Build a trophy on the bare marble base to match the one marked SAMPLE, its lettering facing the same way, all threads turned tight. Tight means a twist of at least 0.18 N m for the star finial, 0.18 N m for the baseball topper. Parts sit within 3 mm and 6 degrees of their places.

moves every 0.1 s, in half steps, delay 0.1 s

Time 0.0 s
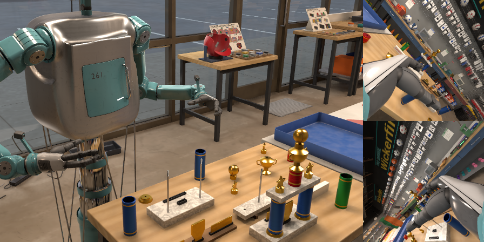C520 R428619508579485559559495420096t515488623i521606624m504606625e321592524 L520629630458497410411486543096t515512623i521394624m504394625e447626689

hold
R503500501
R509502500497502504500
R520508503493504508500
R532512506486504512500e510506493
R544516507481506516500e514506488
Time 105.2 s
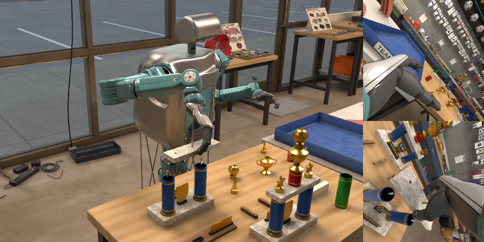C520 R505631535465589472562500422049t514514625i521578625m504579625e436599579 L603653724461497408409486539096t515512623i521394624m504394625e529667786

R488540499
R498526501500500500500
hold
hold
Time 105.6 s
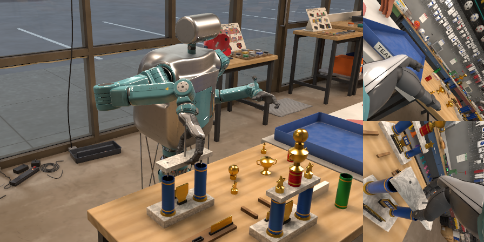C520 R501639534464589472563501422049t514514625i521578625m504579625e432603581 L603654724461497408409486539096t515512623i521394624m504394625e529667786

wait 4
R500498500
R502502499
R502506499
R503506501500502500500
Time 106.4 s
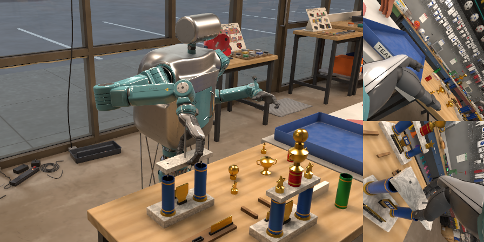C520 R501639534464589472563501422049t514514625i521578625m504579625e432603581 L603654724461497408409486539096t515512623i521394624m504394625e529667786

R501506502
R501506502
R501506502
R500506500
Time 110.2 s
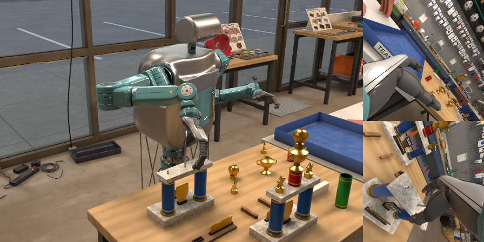C520 R504642536464589473562501422073t515503625i521590626m504590626e434603580 L603654724461497408409486539096t515512623i521394624m504394625e529667786

R508462512507488501500t500510500i500490500m500489500
R523452531511482499500t500511500i500489500m500488500
R538454552513478500500t500509500i500496500m500495500
R552470570514474502500t500503500i500496500m500496500e525468492
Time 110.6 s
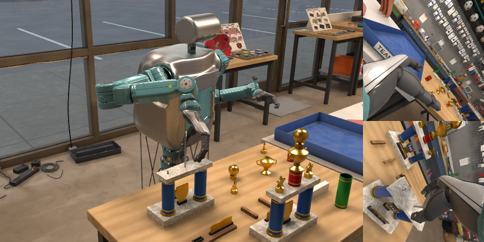C520 R506636539466591474568504427055t515511625i521581626m504581626e435601580 L603654724461497408409486539096t515512623i521394624m504394625e529667786

R559490580514472502500t500502500e529466492
R560506582515472499500m500498499e534470492
R560514582515472499500t500509499i500493499m500496499
R560518582515472499500t500501500i500498500m500499500
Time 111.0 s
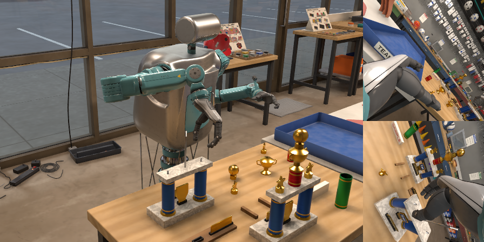C520 R518633555471593477581512443048t515515625i521578626m504577626e441595578 L603654724461497408409486539096t515512623i521394624m504394625e529667786

R561524583515472499500i500501500m500501500
R561526583514472497500t500497500
R560524582514472497500e548474493
R559524580514470497500
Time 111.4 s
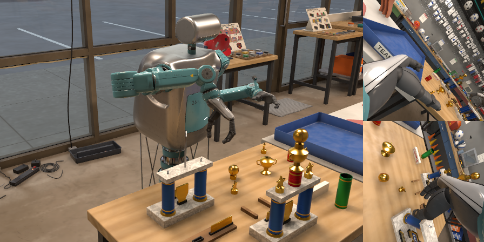C520 R532637574476595481591516463045t515517625i521577625m504577625e450590576 L603654724461497408409486539096t515512623i521394624m504394625e529667786

R560524582512470498500
R560526582512470496500
R562526581513470495500
R559526580513470495500e571490502
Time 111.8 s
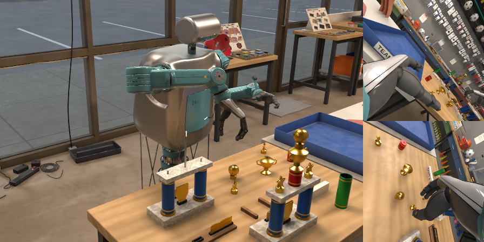C520 R545643591480597485597517485046t515516624i521577625m504578625e463586574 L603654724461497408409486539096t515512623i521394624m504394625e529667786

R559524580511470495500e572494504
R560524582511470495500e572502504
R562526581511470495500e575508506
R562524581511470495500e578510512
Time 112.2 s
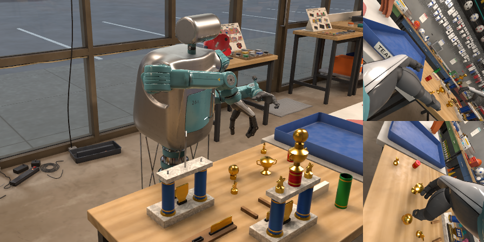C520 R558648609486598489598515509046t515516624i521577625m504578625e479585575 L603654724461497408409486539096t515512623i521394624m504394625e529668786

R562524581508470494500e579516518
R561528579508470494500e581520521
R559530580508470494500e575522522
R558536578508470494500e575530527
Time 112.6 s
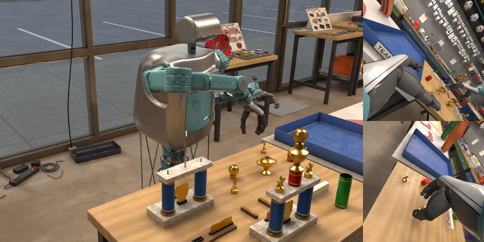C520 R571654627491599493594511532046t515516624i521577625m504578625e497587579 L603654724461497408409486539096t515512623i521394624m504394625e529667786

R556540574507470492500e572538530
R551548568507470492500e562546529
R545554558507472492500e556550530
R531554538505478493500
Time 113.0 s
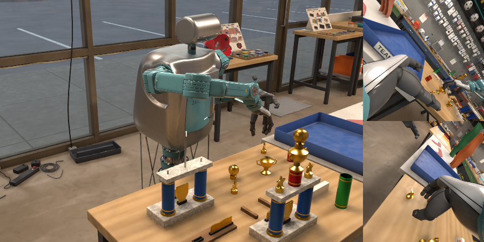C520 R583662644496600497585505553046t515516624i521577625m504578625e512595585 L603654724461497408409486539096t515512623i521394624m504394625e529667786

R516546519504486495500
R507524505501492497500
R503508501
hold
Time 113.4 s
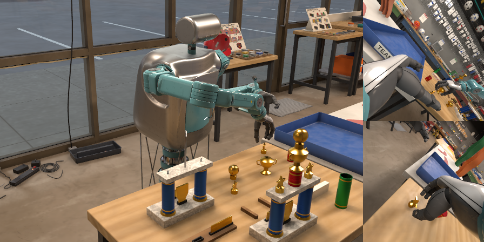C520 R588671650499600500578501563046t515516624i521577625m504578625e518603588 L603654724461497408409486539096t515512623i521394624m504394625e529667786

hold
hold
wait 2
R508508507502500499500
R516520514
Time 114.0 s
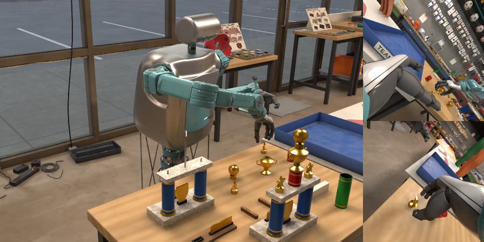C520 R588672650500600499578500563046t515516624i521577625m504578625e518603588 L603654724461497408409486539096t515512623i521394624m504394625e529667786

R514536515
R509546509500502500500
R504550503
R500548500e505522506
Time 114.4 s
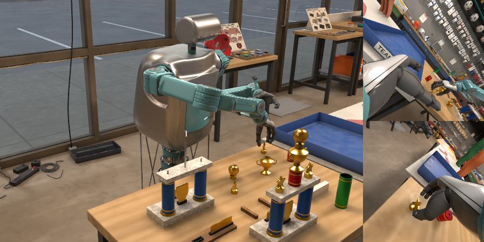C520 R591678652500600500578500563046t515516624i521577625m504578625e521608591 L603654724461497408409486539096t515512623i521394624m504394625e529667786

R500536500
R500524500
hold
R500504500
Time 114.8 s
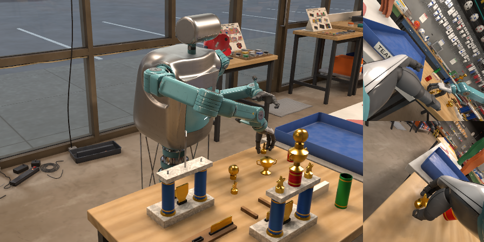C520 R591686652500600500578500562046t515516624i521577625m504578625e522612592 L603654724461497408409486539096t515512623i521394624m504394625e529667786

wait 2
Rt500503500i500497500m500498500
Rt500506500i500495500m500495500
Ri500495500
Rt500504500i500495500m500495500
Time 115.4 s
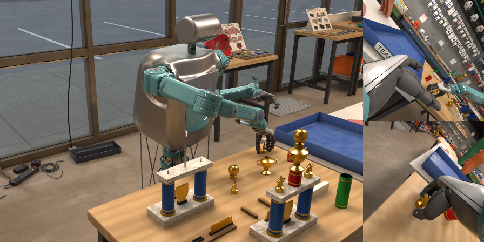C520 R591687652500600500578500562041t515519624i521575625m504576625e522612592 L603654724461497408409486539096t515512623i521394624m504394625e529667786

Rt500504500i500495500m500495500
Ri500495500m500495500
Rt500504500i500495500m500495500
Rt500504500i500495500m500495500
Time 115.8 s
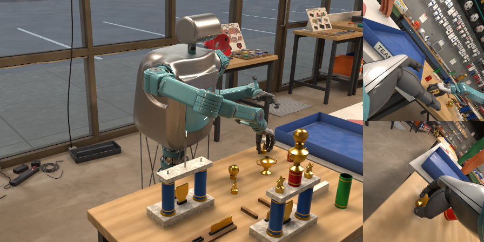C520 R591687652500600500578500562030t515524624i521569625m504569625e522612592 L603654724461497408409486539096t515512623i521394624m504394625e529667786

Rt500504500i500495500m500495500
Rt500504500i500495500m500495500
Rt499500500i500499500m500495500
Rt500501500i500498500m501500500
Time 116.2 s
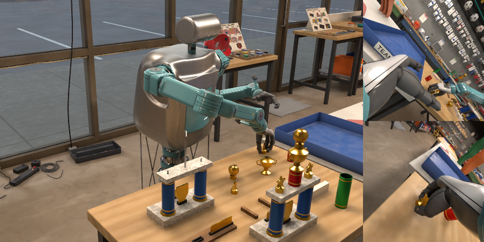C520 R591687652500600500578500562022t516527625i521564626m504564625e522612592 L603654724461497408409486539096t515512623i521394624m504394625e529667786

Rt500507498i500495498m500499499
Rt501513497i500492498m500498499
Rt501512497i500493498m500497499
Rm500496499
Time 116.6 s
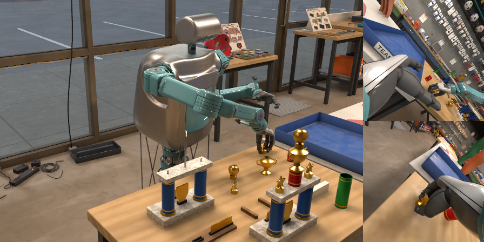C520 R591687652500600500578500562020t515528624i521562625m504563625e522612592 L603654724461497408409486539096t515512623i521394624m504394625e529667786

Rt501511497i499493497
hold
Rt501512497i499492498
R500496500i500492498m500496498
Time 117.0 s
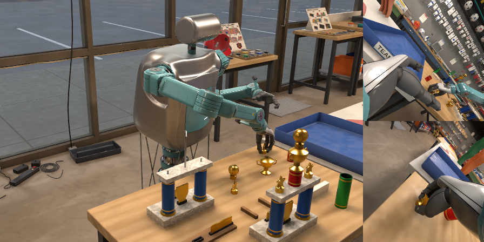C520 R591687652500600500578500562019t515529624i521562625m504563625e522612592 L603654724461497408409486539096t515512623i521394624m504394625e529667786

R500480500
R500462500500498500500
R497448499500488500500t502513497
R495440496500476500500i499491497
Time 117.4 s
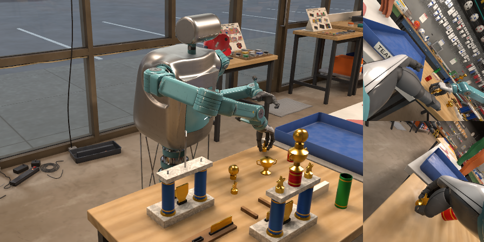C520 R591683652500600500578500563019t515529624i521562625m504562625e521610592 L603654724461497408409486539096t515512623i521394624m504394625e529667786

R489432488500468500500
R477430478500464500500t501514496m501495498
R467434470501462502500
R461440464501460502500
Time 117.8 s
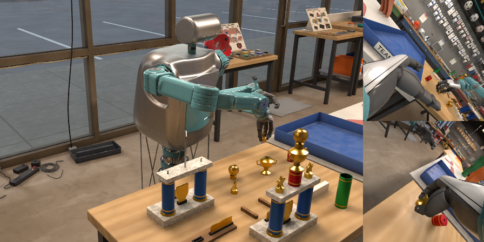C520 R588669650501600500563500578018t516529624i521562625m504562625e518606588 L603654724461497408409486539096t515512623i521394624m504394625e529667786

R459444460501462502500e468490478
R457446461501462502500e469486480
R459446460500464500500
R462450461500466500500
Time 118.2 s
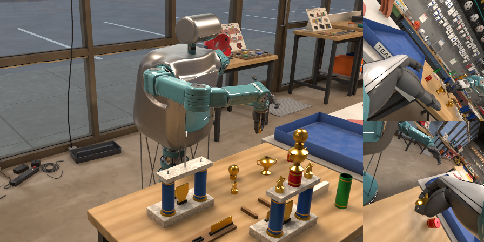C520 R579656642500600501538499593018t516529624i521562625m504562625e511604583 L603654724461497408409486539096t515512623i521394624m504394625e529667786

R468460469499472503500
R478472480499480503500
R490486489
hold
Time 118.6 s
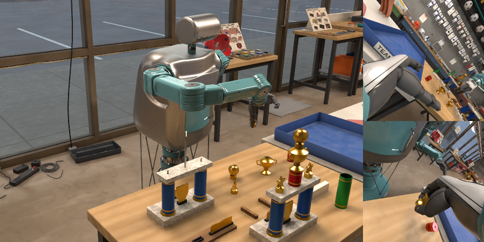C520 R573647635500600501518499598018t516529624i521562625m504562625e507602581 L603654724461497408409486539096t515512623i521394624m504394625e529668786

hold
R500500500
R500500500500498500500
R500496500 L500494500
R498486501500500500500e499508503 L500486500e501488502
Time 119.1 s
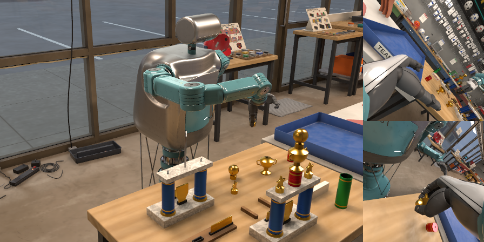C520 R572647635500600500517500599018t516529624i521562625m504562625e507602581 L603654724461497408409486539096t515512623i521394624m504394625e529668786

R498476501e499508507 L498478501e499478503
R498468501e498498510 L498470501e499472503
R500464500e499490512 L500464500e502468504
R502456499e498482514 L500456500e503464505
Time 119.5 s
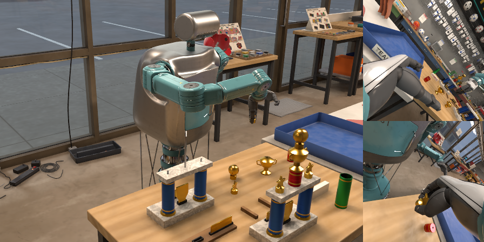C520 R572642635500600500517499599018t516529624i521562625m504562625e507603582 L603649724461497408409486539096t515512623i521394624m504394625e529664786

R500448500e501478515 L500448500499500498500e502460508
R498450501e498474514 L500450500e504460507
R500456500499500498500e497470513 L500456500e500462504
R500460500e497470513 L500460500e499462503
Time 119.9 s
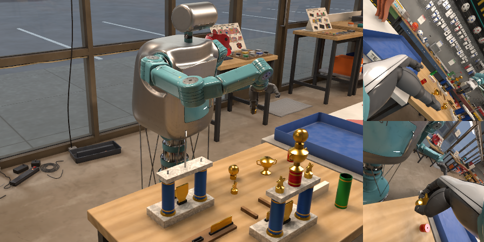C520 R572631635500600500517500599018t516529624i521562625m504562625e507598585 L603638724460497408409487540096t515512623i521394624m504394625e530655788

R501460502e498468514 L500460500e500460504
R501458502e500466513 L500458500e500460504
R500458500e500466513 L500458500e502462504
R499458498e499468512 L500460500e501462502
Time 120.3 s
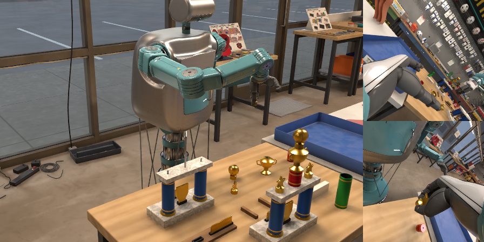C520 R572622635501600500517500599018t516529624i521562625m504562625e506591588 L603629724460496408409487540096t515512623i521394624m504394625e530647789

R500458500e499466512 L500458500e502460504
R501458502e499466512 L500458500e502460504
R500462500e499466512 L500462500e501462502
R499460498e499466512 L500460500e501462502
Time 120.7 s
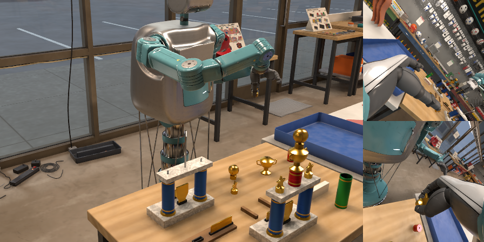C520 R572613635501600500517500599018t516529624i521562625m504562625e506584591 L603620724460497408409487540096t515512623i521394624m504394625e531638789

R500458500e501466511 L500458500e502460504
R500462500e501466511 L500460500e501460502
R500460500e501464511 L500460500e501460502
R500458500e501464511 L500458500e501460502
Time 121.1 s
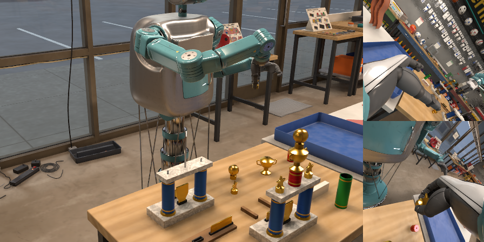C520 R572605635501600500516500599018t516529624i521562625m504562625e506577593 L603611724460497408409487540096t515512623i521394624m504394625e531630790

R500460500e501466511 L500460500e501460502
R500460500e501466511 L500462500e501460502
R500458500e503464510 L500458500e502460504
R500460500e503464510 L500458500501500502500e502460504
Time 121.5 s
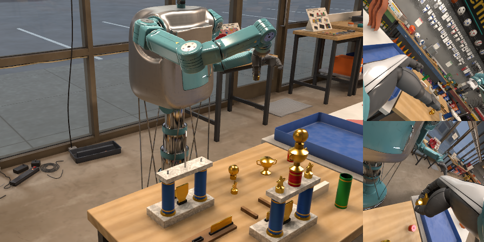C520 R572596635501600500517500599018t516529624i521562625m504562625e506569595 L603603724460496408409487540096t515512623i521394624m504394625e531621790

R500462500e503466510 L500462500e501460502
R502460499e503466510 L500462500e500460500
R500460500e503466510 L500460500e500460500
R500460500501500502500e503466510 L500460500e501458502
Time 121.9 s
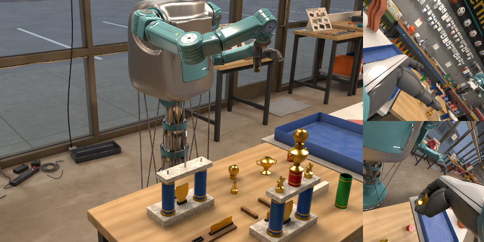C520 R572587635501600500517500599018t516529624i521562625m504562625e506562597 L603594724461497408409486540096t515512623i521394624m504394625e531613791

R500462500e504468512 L500462500e501458502
R500466500e501472511 L500466500e499460498
R500476500e500478509 L502474499e498466496
R500484500t502515496e502490508 L502484499e499478498
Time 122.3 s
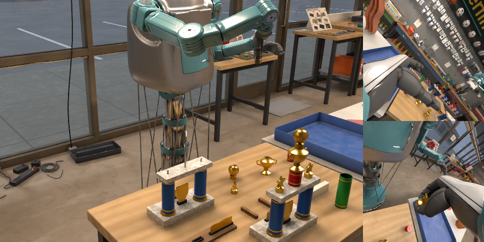C520 R572579635500600501517499599018t516529624i521562625m504562625e506555600 L603586724460496408409486540096t515512623i521394624m504394625e531604791

Re504502507 L500492500
hold
hold
hold
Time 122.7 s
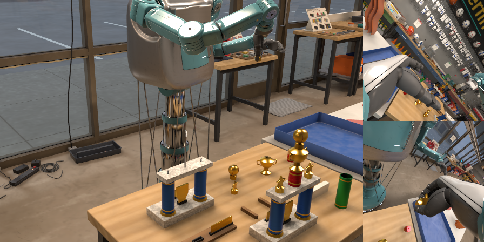C520 R572577635500600501517499599018t516529624i521562625m504562625e507554601 L603584724461496408409486540096t515512623i521394624m504394625e531601791

hold
hold
L500500500 B500496500
B501488501
B501478501
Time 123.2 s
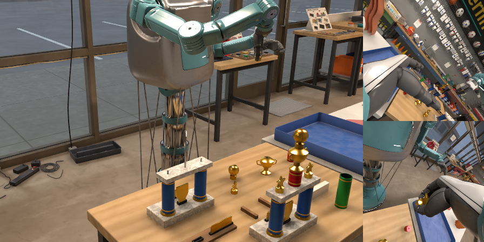C520 R572577635500600500517500599018t516529624i521562625m504562625e506554601 L603584724461496408409486540096t515512623i521394624m504394625e530601790

B502468501
B503459501
B503452502
B503446502
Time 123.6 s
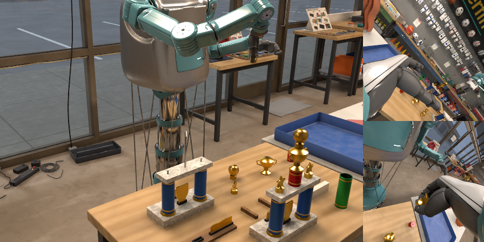C520 R565577624500600500516500599018t516529624i521562625m504562625e499554589 L595584713461496408409486539096t515512623i521394624m504394625e523601779

B504441503
B504437503
B504435503
B504435502
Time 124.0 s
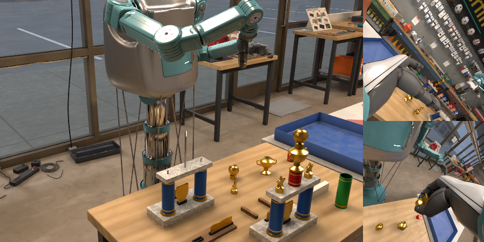C520 R551577602500600500515500599018t516529624i521562625m504562625e486554568 L580584692462496408409486539096t515512623i521394624m504394625e507601757

B504436502
B504438503
B504441503
B503446502
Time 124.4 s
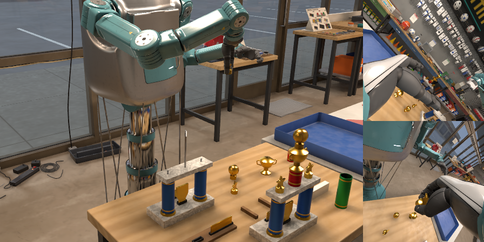C520 R535577578500600501515499599018t516529624i521562625m504562625e470554543 L564584668462497407408486538096t515512623i521394624m504394625e491601733

B503453502
B503461502
B502469501
B501478500
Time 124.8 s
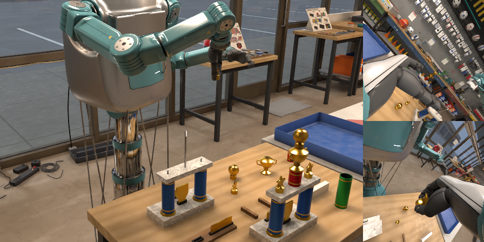C520 R524577560500600501514499599018t516529624i521562625m504562625e459554525 L552584650463497407408486537096t515512623i521394624m504394625e478601715

B500488500
hold
hold
hold
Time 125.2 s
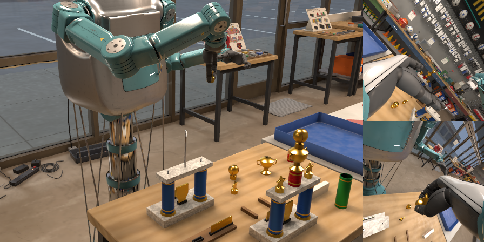C520 R520577555500600501514499599018t516529624i521562625m504562625e456554520 L549584645463497407408486537096t515512623i521394624m504394625e475601710

hold
hold
hold
hold
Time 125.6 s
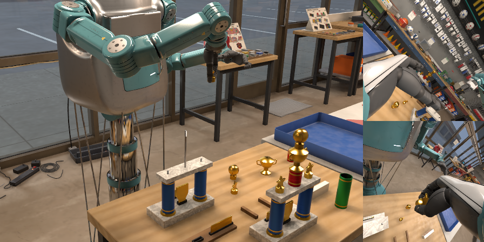C520 R520577555500600501514499599018t516529624i521562625m504562625e456554520 L549584645463497407408486537096t515512623i521394624m504394625e475601710

R490512489500494500500
R474528475500486500500
R459546460500478500500
R448560451500472500500
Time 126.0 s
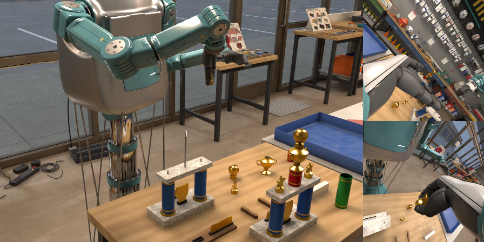C520 R518580553500600500509500600018t516529624i521562625m504562625e454556519 L549584646463496407408486537096t515512623i521394624m504394625e475601710

R442568444500468500500
R440570441500466500500e454510472
R439570439498466501500e454502472
R439568439498468501500e458498475
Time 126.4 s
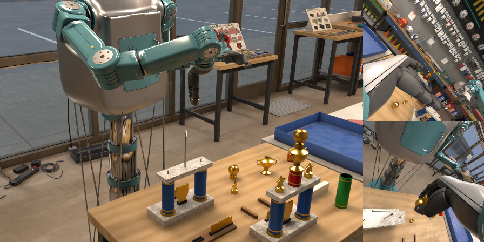C520 R506594541500600501486499599018t516529624i521562625m504562625e445561514 L549584645463497407408486537096t515512623i521394624m504394625e475601710

R441572443501468502500e461504482
R444574443500466500500
R451584453500466500500
R461592464498466501500
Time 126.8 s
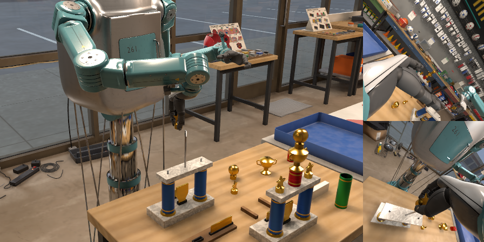C520 R493610528500600501462499593018t516529624i521562625m504562625e437562510 L549584645463497407408486537096t515512623i521394624m504394625e475601710

R474600475498468501500
R486596485500470500500
R495578494499478498500
R499556498497488499500
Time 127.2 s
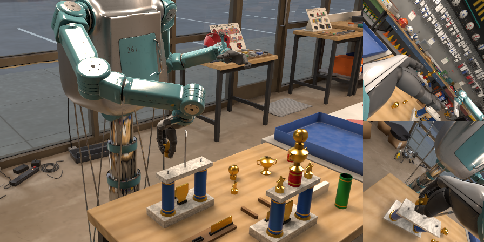C520 R487631522500600501442499581018t516529624i521562625m504562625e438569513 L549584645463497407408486537096t515512623i521394624m504394625e475601710

R500528500
hold
R500500500
hold
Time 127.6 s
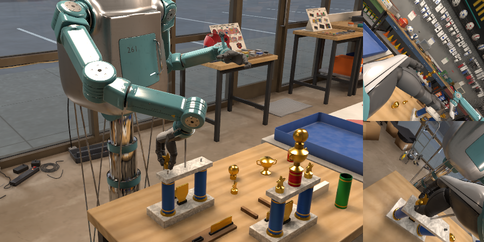C520 R487638522500600500437500578018t516529624i521562625m504562625e439572516 L549584645463497407408486537096t515512623i521394624m504394625e475601710

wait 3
R500502500
R500506500
R500510500
R502510499
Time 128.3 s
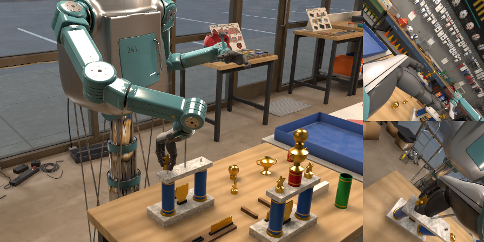C520 R487639522500600500437500578018t516529624i521562625m504562625e440572516 L549584645463497407408486537096t515512623i521394624m504394625e475601710

R502510499
R500510500
R500510500
R500510500t500515496
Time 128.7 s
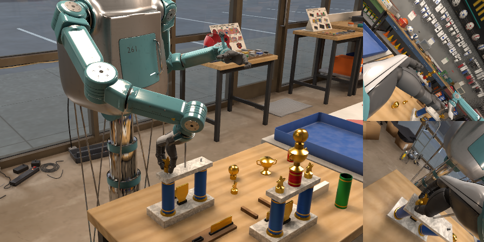C520 R487641522500600500437500578018t516529624i521562625m504562625e440573517 L549584645463497407408486537096t515512623i521394624m504394625e475601710

R500498500
hold
hold
hold
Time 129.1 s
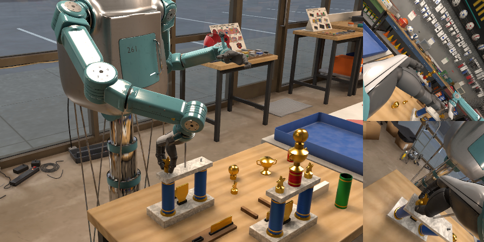C520 R487641522500600500437500578018t515529624i521562625m504562625e440573517 L549584645463497407408486537096t515512623i521394624m504394625e475601710

hold
hold
R501502502
hold
